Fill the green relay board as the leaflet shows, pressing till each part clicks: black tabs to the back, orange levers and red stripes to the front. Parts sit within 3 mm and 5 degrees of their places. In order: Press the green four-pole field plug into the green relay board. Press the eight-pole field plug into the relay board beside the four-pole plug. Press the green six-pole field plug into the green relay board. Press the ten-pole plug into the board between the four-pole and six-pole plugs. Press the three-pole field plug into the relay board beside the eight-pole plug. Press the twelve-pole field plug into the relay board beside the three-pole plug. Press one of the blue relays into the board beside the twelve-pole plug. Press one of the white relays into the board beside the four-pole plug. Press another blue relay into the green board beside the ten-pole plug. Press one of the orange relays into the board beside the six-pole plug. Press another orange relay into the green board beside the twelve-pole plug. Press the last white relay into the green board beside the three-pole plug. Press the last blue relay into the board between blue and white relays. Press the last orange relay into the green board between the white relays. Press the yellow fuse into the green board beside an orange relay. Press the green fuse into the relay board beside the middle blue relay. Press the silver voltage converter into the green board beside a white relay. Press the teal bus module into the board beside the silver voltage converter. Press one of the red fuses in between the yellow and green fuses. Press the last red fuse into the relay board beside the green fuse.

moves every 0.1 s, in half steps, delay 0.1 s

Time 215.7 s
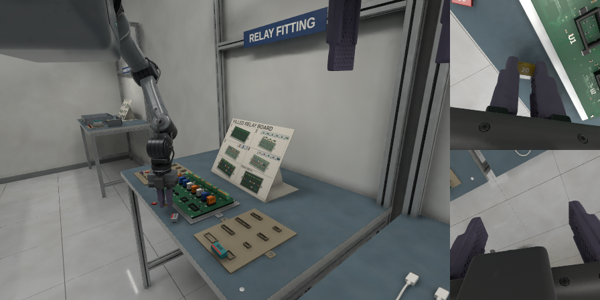C516 R537499306500600500534500406094e496393254 L443607442500600500600500499018e420488499

L494500500500414500500
L498500501500412500500
L494504502500412500500
L496508501500420500500
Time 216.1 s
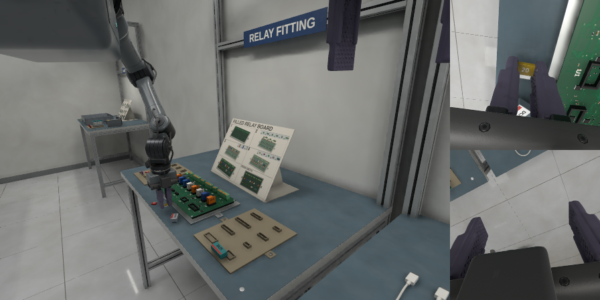C516 R537499306500600500534500406094e496393254 L442607442500600500579500562018e416489498

L496510501500432500500
L498510501500454500500e497506497
L500510500500474500500e503504497
L502506499
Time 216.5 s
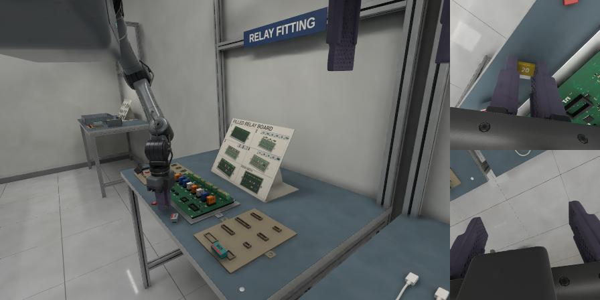C516 R537499306500600500534500406094e496393254 L441609442500600500545500590018e413490497

L500502500500498500500
hold
hold
L500502500
L500504500
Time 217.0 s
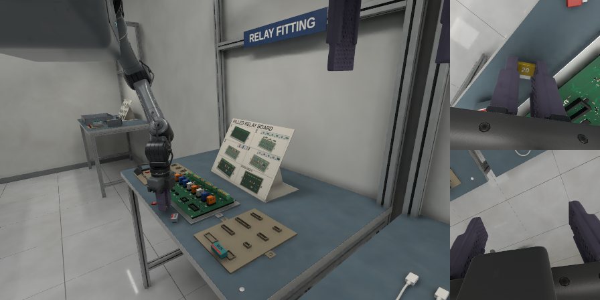C516 R537499306500600500534500406094e496393254 L442610442500600500542500591018e413491497

L500506500
L500508500
L499508498499500498500
L498508499
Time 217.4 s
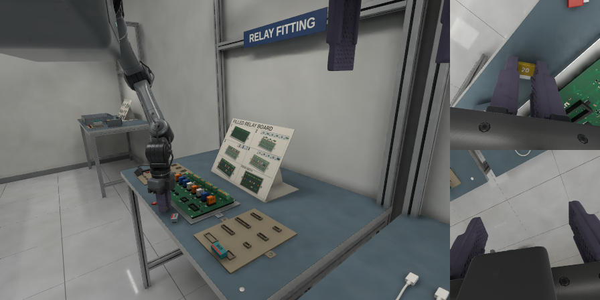C516 R537499306500600500534500406094e496393254 L442611442500600500542500591018e413492497

L498508501
L501506502500498500510
L500502500500498500507
hold
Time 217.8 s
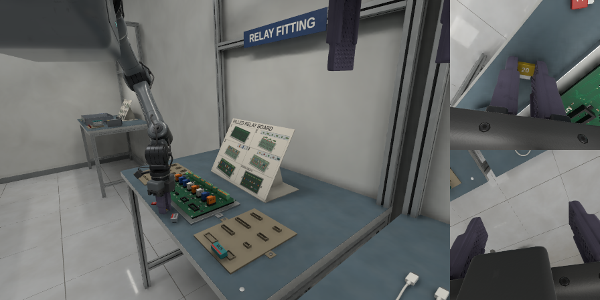C516 R537499306500600500534500406094e496393254 L442613442501600500542499591018e413492496

hold
L500498500
L500490500
L501480502500502500500
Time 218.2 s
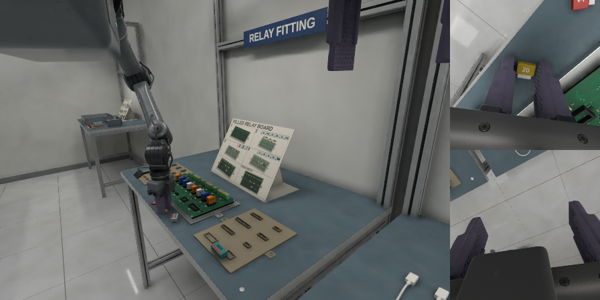C516 R537499306500600500534500406094e496393254 L441613442501600500541500591025e413492496

L501470502499512496500
L500464500498526492500
L498472501497548484500
L500486500497570476500
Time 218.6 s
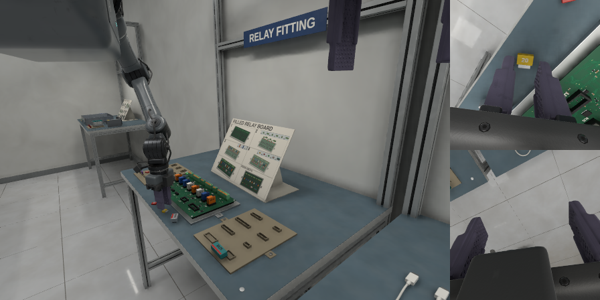C516 R537499306500600500534500406094e496393254 L441606442504600499550499586025e411488499

L498494501500580473500
L498496501503584470503
L498498501508586466500e485486505
L499500502512584463500
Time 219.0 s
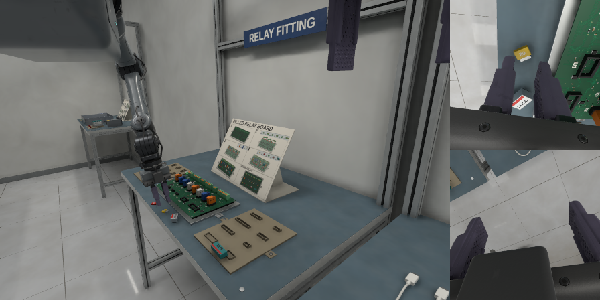C516 R537499306500600500534500406094e496393254 L441604442521598492588485545025e405482501

L501502502516580462500
L498502501518576463500
L498500499521572464500
L498500501522566464500
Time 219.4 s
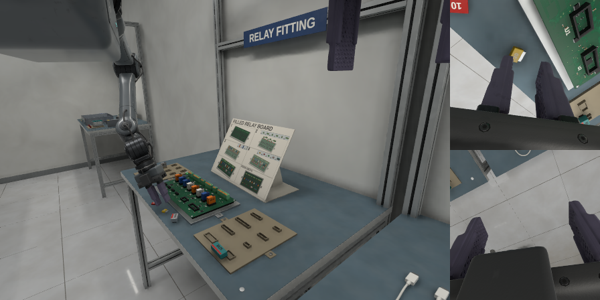C516 R537499306500600500534500406094e496393254 L441604443539590483589458484028e403481501

L498500501522560464500
L498500501523554466500e506516494
L498500501526552467500
L500498500529550464500
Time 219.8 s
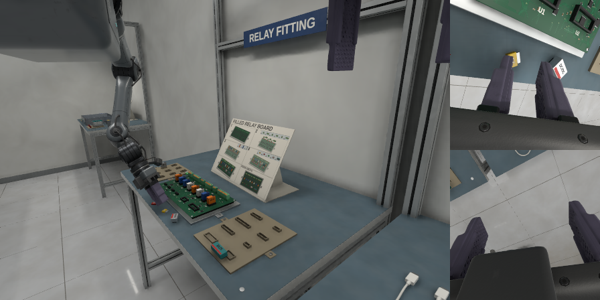C516 R537499306500600500534500406094e496393254 L440604443553581477558445439028e403484499

L496500501531548463500e485522486
L496502501533548463500
L496500501536548460500
L499500502539548457500
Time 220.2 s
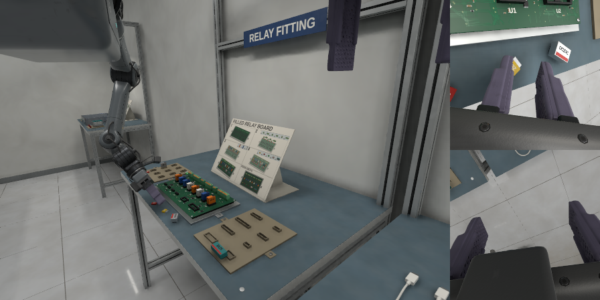C516 R537499306500600500534500406094e496393254 L440604443565571472514453413028e401489497

L498502501542546454500e487538472
L498502501542544452500
L496502499535534462500
L498500501523522474500
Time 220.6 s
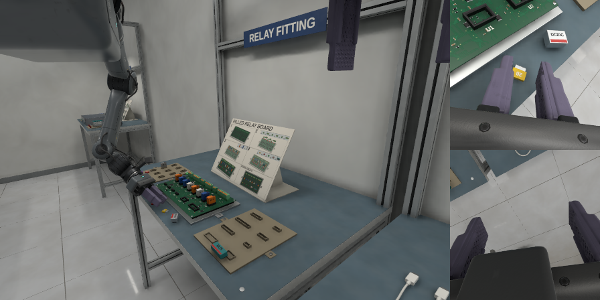C516 R537499306500600500534500406094e496393254 L439604443576556466469485406028e400497491

L500500500510510486500
hold
L500500500500500500500
hold
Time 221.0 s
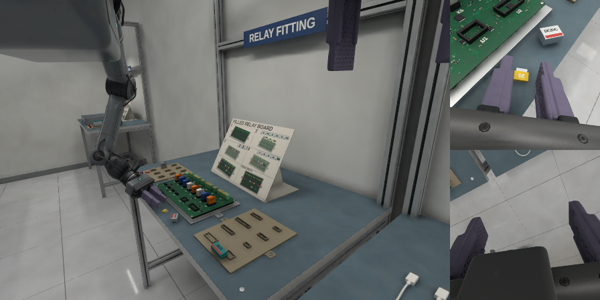C516 R537499306500600500534500406094e496393254 L439604443579550464458500409028e399500488

hold
L504506499
L508512498
L511518495
L511522497
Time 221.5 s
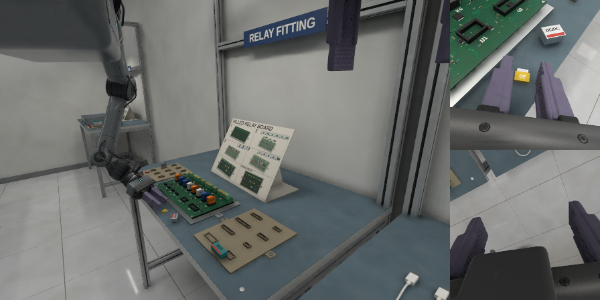C516 R537499306500600500534500406094e496393254 L440606443579550464458500409028e400501488

L510518497
L506512498500500500472
L502506499
hold
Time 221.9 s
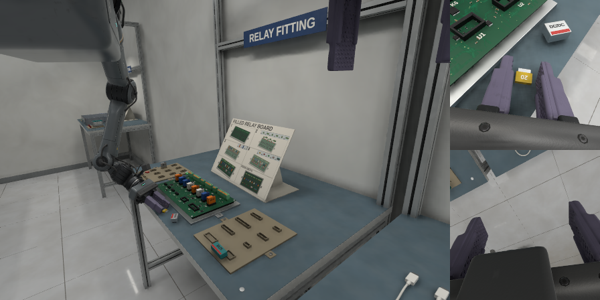C516 R537499306500600500534500406094e496393254 L442610442579550464458500409028e400504485

hold
hold
hold
hold
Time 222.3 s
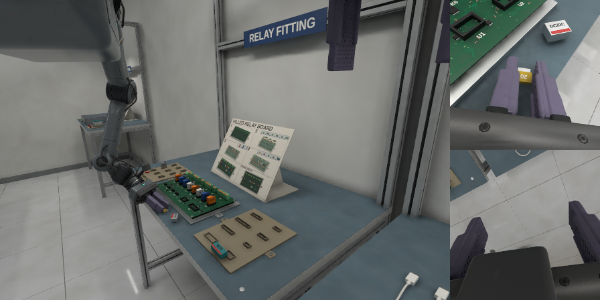C516 R537499306500600500534500406094e496393254 L442610442579550464458500409018e400504485

L500492500
L501482502499498504500
L499474517495496516500
L497470532488496531500
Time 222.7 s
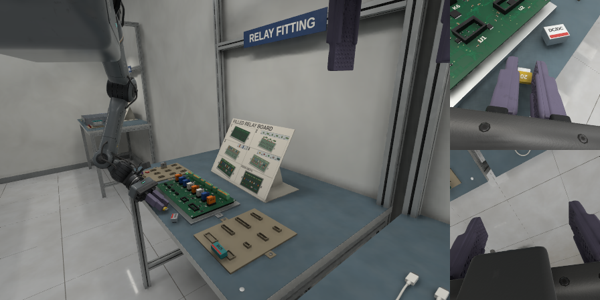C516 R537499306500600500534500406094e496393254 L442607443578552464460498409018e400502487

L493474552482492549500
L490480564476486564500
L487484567477484570500
L484488565482482570500
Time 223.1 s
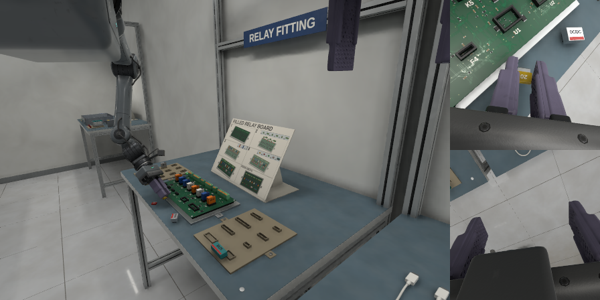C516 R537499306500600500534500406094e496393254 L440602455556573461474471408018e401481500

L486494565487480569500
L488496564491478567500
L488496564497476566500
L486494569501476566500
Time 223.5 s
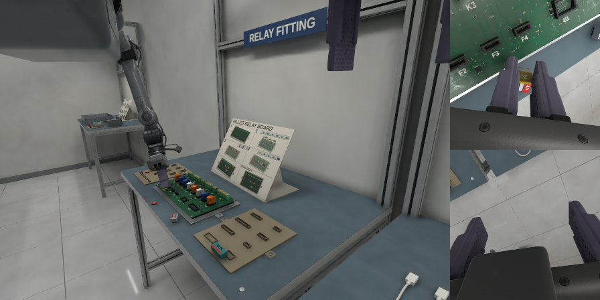C516 R537499306500600500534500406094e496393254 L437600469520589460508458410018e400466505

L486496571508474569500
L489498572513472569500e575522504
L488504571516472566500
L491508567519474561500
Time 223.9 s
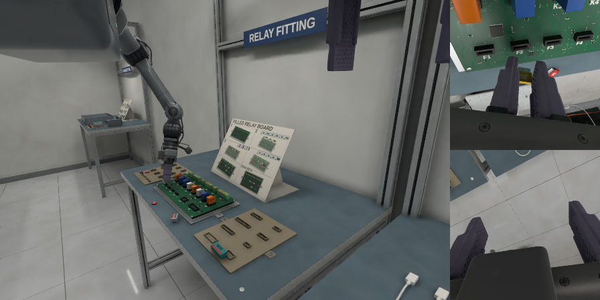C516 R537499306500600500534500406094e496393254 L434599484482592466544477413018e410467506

L493510546516482545500
L499510523510490526500
L497508511
hold
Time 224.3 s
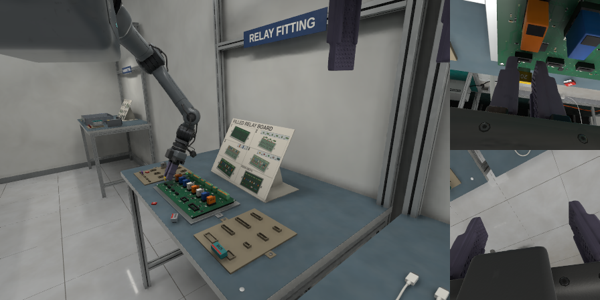C516 R537499306500600500534500406094e496393254 L433601492460587471558499419018e426475504

hold
hold
L502504499
L500506500
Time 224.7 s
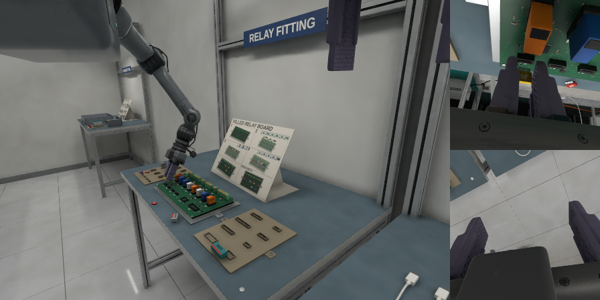C516 R537499306500600500534500406094e496393254 L433602493460587471558500419018e426476504

L499510498501500502500
L499514498
L502516499
L500516500
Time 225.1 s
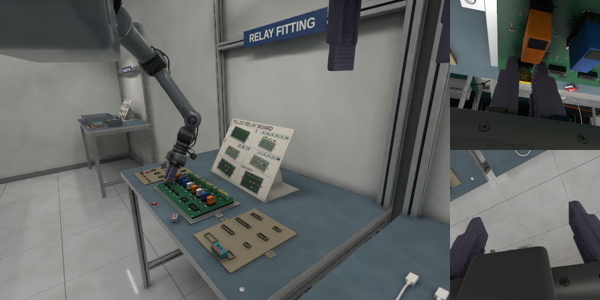C516 R537499306500600500534500406094e496393254 L433604493459586471558500419018e428478503

L500516500
L500516500
hold
hold
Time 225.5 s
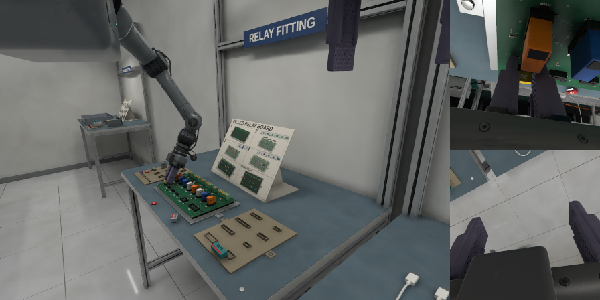C516 R537499306500600500534500406094e496393254 L433605493458586470558500419018e430479502

L500504500
L500498500
hold
hold
L500498500500500500510
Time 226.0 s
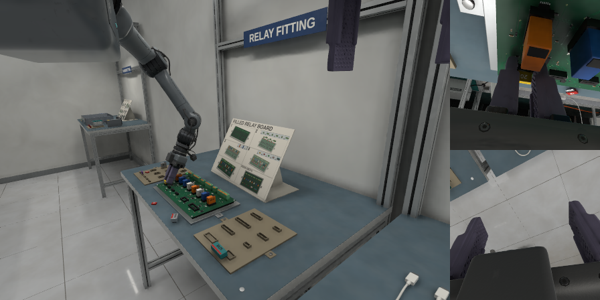C516 R537499306500600500534500406094e496393254 L433605493459586471558500418018e429479503

L500498500500500500509
hold
hold
L502498499
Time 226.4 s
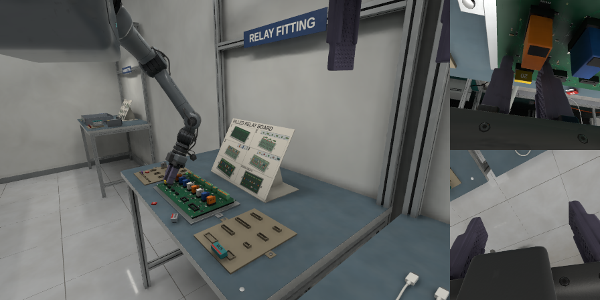C516 R537499306500600500534500406094e496393254 L432605493459587471558500419028e428479503

L504492501
L506482505
L510468512502498499500
L515456516506490500500
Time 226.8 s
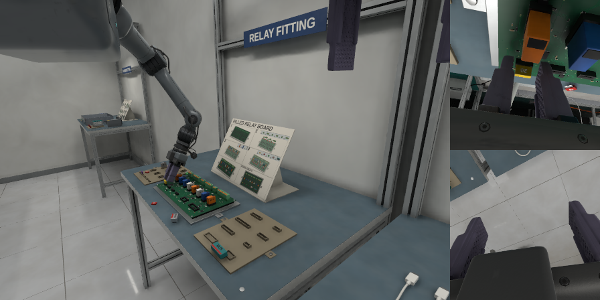C516 R537499306500600500534500406094e496393254 L433602493459587471558500419027e428477503

L517454528519474501500
L518462538530458501500
L518476545536446502500
L521490550542438500500
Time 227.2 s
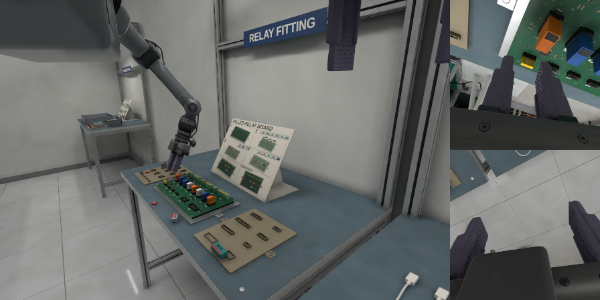C516 R537499306500600500534500406094e496393254 L437593500465591477576513436027e421470506

L520500552541436498500
L520508550538436495500
L521514550535434491500
L522516552534432490500
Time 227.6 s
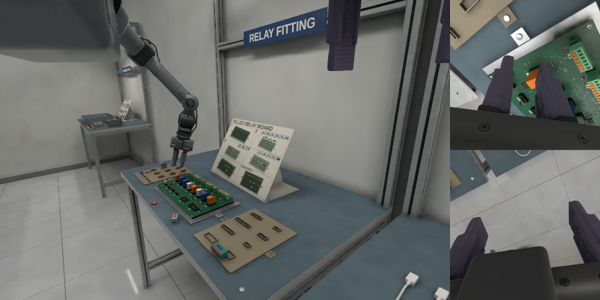C516 R537499306500600500534500406094e496393254 L442594512475597491596523486027e416468507

L521520554534430488500
L523526554531430484500e499506498
L522534552528430481500
L521540548525434480500
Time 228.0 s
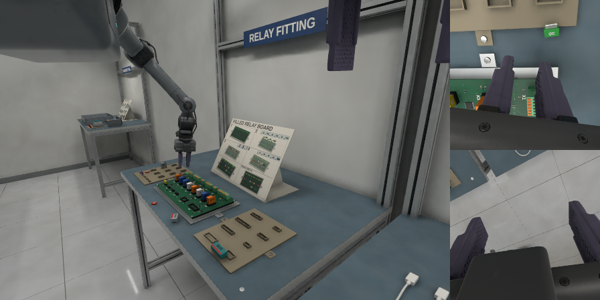C516 R537499306500600500534500406094e496393254 L447599524487599505590510542027e415469506

L513534536521450485500
L509522522514468490500
L506510513506486494500
L501504504
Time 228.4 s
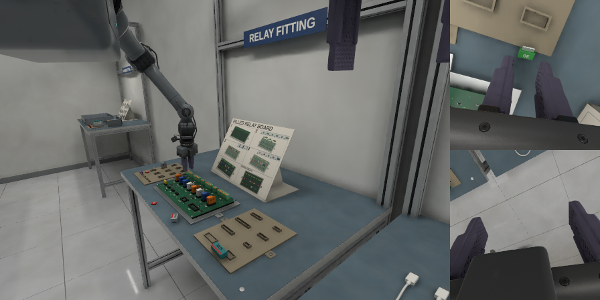C516 R537499306500600500534500406094e496393254 L450605531494599515571494570027e416474505

L499502498500500500500
L499500498
L500500500
L498506501498504501500
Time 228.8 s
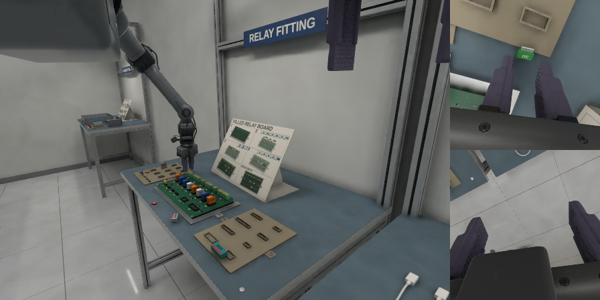C516 R537499306500600500534500406094e496393254 L450605531494599515571494570027e416474505

L500512500494508500500
L500520500494510500500
L498524501494510500500
L498520499
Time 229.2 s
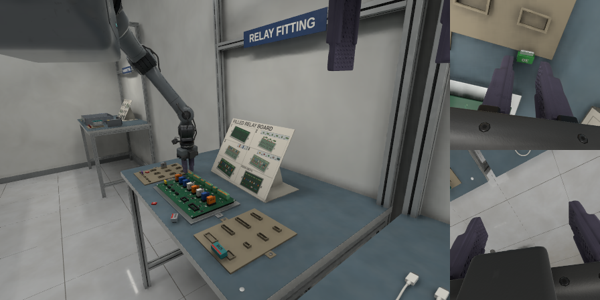C516 R537499306500600500534500406094e496393254 L450609531495599512575496566027e417476504

L498512501498502501473
L500506500
hold
hold
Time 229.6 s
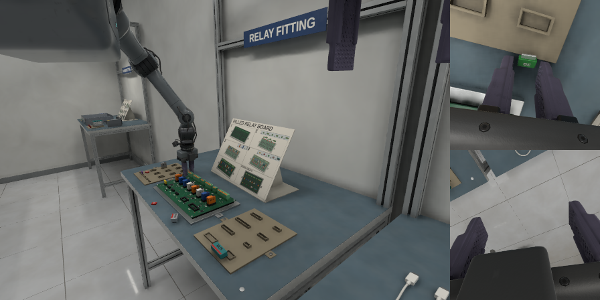C516 R537499306500600500534500406094e496393254 L450611531495599510576498565027e419478503

hold
hold
hold
L500492500
L497482497498502499500
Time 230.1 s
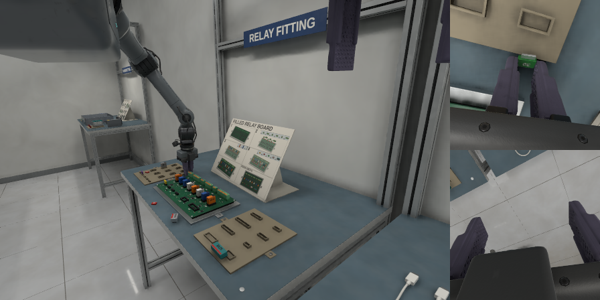C516 R537499306500600500534500406094e496393254 L450611531495599510576498565018e419478503

L480472483491508499500
L460468466485514498500
L439476445475524495500
L422484428467532493500
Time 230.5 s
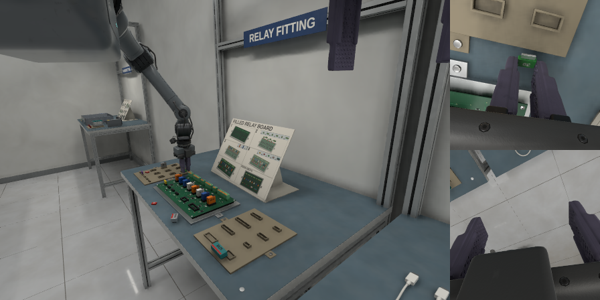C516 R537499306500600500534500406094e496393254 L445606527496600504580500561018e413472505

L412492418464534490500
L410498417463534488500
L410504417462534486500
L412506418464534484500
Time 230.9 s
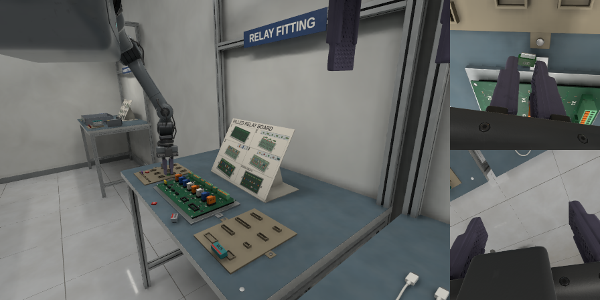C516 R537499306500600500534500406094e496393254 L427603510501598479592508537018e402466505

L418512424466530483500
L430518436470524484500e505526494
L451520456482516489500
L477514480492510494500
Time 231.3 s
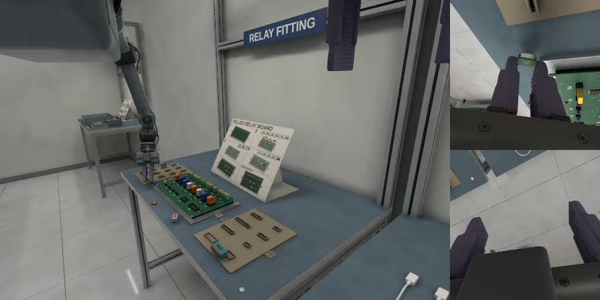C516 R537499306500600500534500406094e496393254 L409606493504589454599502514018e400469504

L489508493
hold
hold
hold
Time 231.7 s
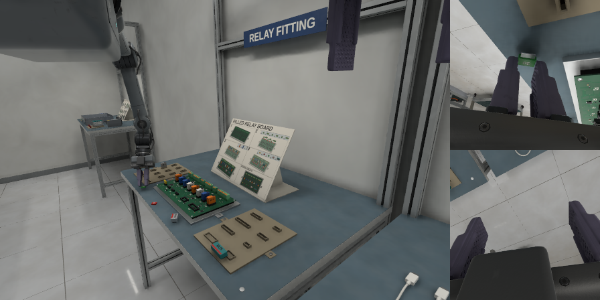C516 R537499306500600500534500406094e496393254 L405608491505587450600500509018e400471504

L500502500
L500504500
L500508500500502500500
L502510499502502499500
L500510500
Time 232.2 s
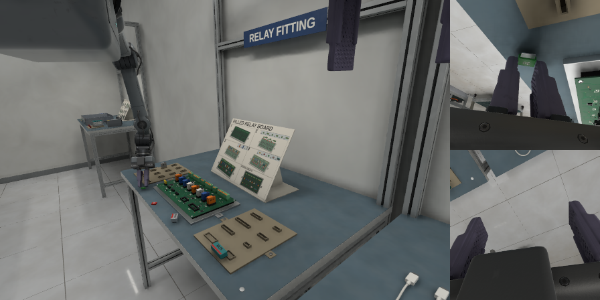C516 R537499306500600500534500406094e496393254 L405609490504587450600500509018e401472503

L500506500502500499510
L500502500501500502508
L500502500501500502500
hold
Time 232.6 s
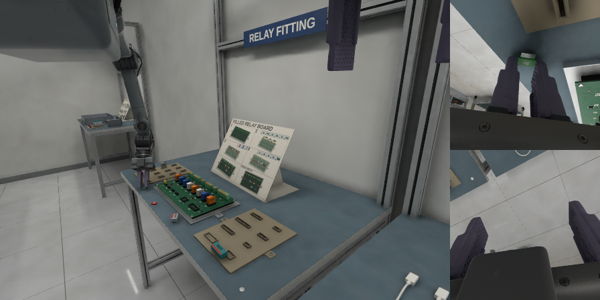C516 R537499306500600500534500406094e496393254 L405610490504587451600500508018e401473503

L500502500
hold
hold
L501492502
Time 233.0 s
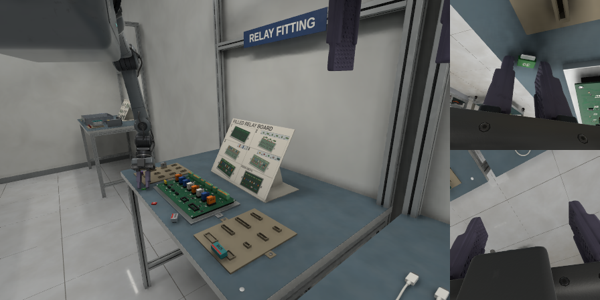C516 R537499306500600500534500406094e496393254 L405611491504587451600500508026e401473503

L500482506502500499500
L498474513513500500500
L498472513526500503500
L498482507545500505500
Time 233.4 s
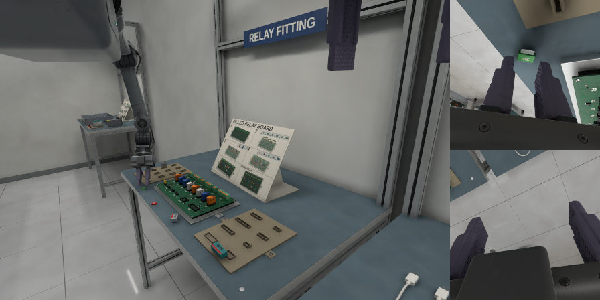C516 R537499306500600500534500406094e496393254 L405607492504589455600500508026e399469504

L501494502562500506503
L501500496571500506500
L501502498573500507500
L499502498573500507500
